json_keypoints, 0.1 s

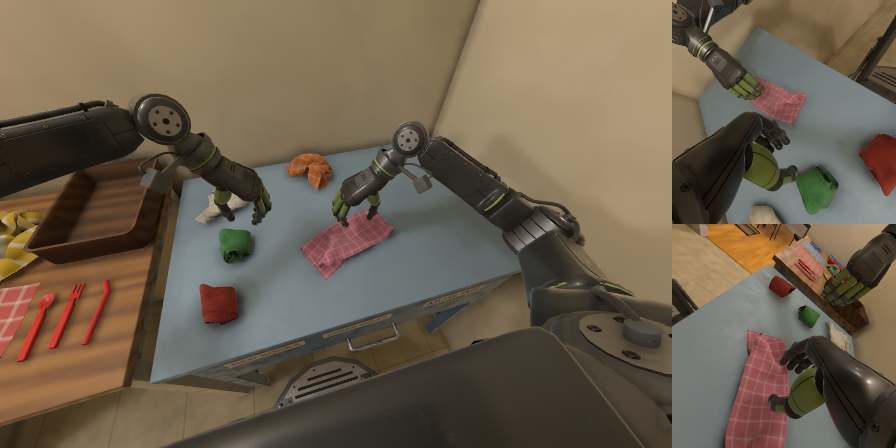R 439 -169 919, -1 -2 -100, 0 100 -2, 48, tips 15 15 124, 21 78 125, 4 78 125, -13 79 121, -28 80 109. L 455 90 988, 4 24 -97, 15 96 24, 33, tips 15 -23 124, 21 -71 125, 4 -71 125, -12 -71 121, -28 -74 109. Base. Head -15 52. Camera 96 -20 1375, 59 -16 -79, -26 -97 0
{"right": {"points": [440.2, -166.3, 1039.2, 439.3, -202.9, 920.0, 439.3, -135.0, 918.4], "thumb": [15.2, 15.3, 124.1], "index": [21.0, 78.2, 125.0], "middle": [3.8, 78.2, 125.2], "ring": [-12.7, 79.1, 121.4], "little": [-27.9, 80.4, 109.4]}, "left": {"points": [449.7, 61.5, 1104.4, 458.8, 115.8, 994.4, 451.1, 64.6, 981.5], "thumb": [15.1, -22.7, 124.2], "index": [21.1, -71.2, 125.4], "middle": [4.5, -70.8, 124.9], "ring": [-12.4, -71.4, 121.3], "little": [-27.7, -73.6, 109.3]}, "base": [0.0, 0.0, 0.000], "head": [-0.263, 0.909]}

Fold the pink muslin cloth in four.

{"right": {"points": [441.7, -164.6, 1032.4, 442.4, -200.8, 913.1, 439.4, -132.9, 911.8], "thumb": [15.3, 15.1, 124.1], "index": [20.9, 78.2, 125.0], "middle": [3.9, 78.0, 125.1], "ring": [-12.7, 79.2, 121.2], "little": [-27.8, 80.6, 109.4]}, "left": {"points": [458.7, 65.4, 1105.6, 460.5, 116.0, 993.6, 461.4, 64.0, 982.8], "thumb": [15.0, -22.0, 124.3], "index": [21.1, -71.5, 125.6], "middle": [4.4, -70.8, 124.9], "little": [-27.1, -74.0, 109.2]}, "base": [0.0, 0.1, 0.000], "head": [-0.265, 0.909]}
